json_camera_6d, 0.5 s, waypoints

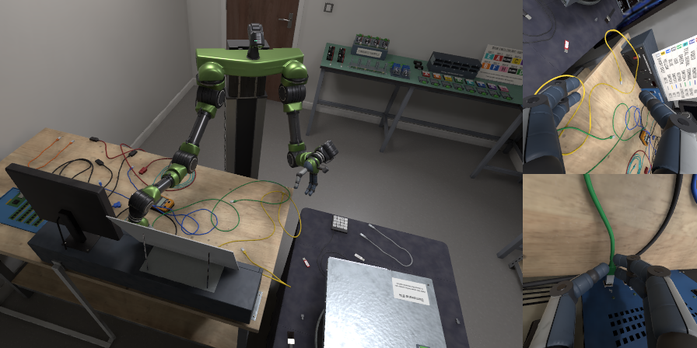R -508 303 1360, 21 80 56, 98 -18 -11, 5, tips 0 -10 143, 12 13 146, -12 13 147. L 190 69 1384, -38 92 -7, -65 -32 -69, 84, tips 0 51 145, 12 -50 147, -12 -50 147. Base. Camera 2107, 8 -70 -70
{"right": {"position": [-0.508, 0.303, 1.360], "rotation": [-0.014, -0.573, 0.820, 0.978, -0.178, -0.107], "gripper": 0.005, "thumb": [0.000, -0.010, 0.143], "index": [0.012, 0.013, 0.146], "middle": [-0.012, 0.013, 0.147]}, "left": {"position": [0.190, 0.069, 1.384], "rotation": [0.660, 0.222, -0.718, -0.647, -0.318, -0.693], "gripper": 0.084, "thumb": [0.000, 0.051, 0.145], "index": [0.012, -0.050, 0.147], "middle": [-0.012, -0.050, 0.147]}, "base": [0.000, 0.000, 0.000]}

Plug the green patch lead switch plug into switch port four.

{"right": {"position": [-0.512, 0.304, 1.366], "rotation": [-0.151, -0.438, 0.886, 0.961, -0.276, 0.027], "gripper": 0.000, "thumb": [0.000, 0.001, 0.139], "index": [0.012, 0.003, 0.142], "middle": [-0.012, -0.001, 0.141]}, "left": {"position": [0.190, 0.068, 1.384], "rotation": [0.660, 0.221, -0.718, -0.647, -0.318, -0.693], "gripper": 0.084, "thumb": [0.000, 0.051, 0.145], "index": [0.012, -0.050, 0.147], "middle": [-0.012, -0.050, 0.147]}, "base": [0.000, 0.000, 0.000]}
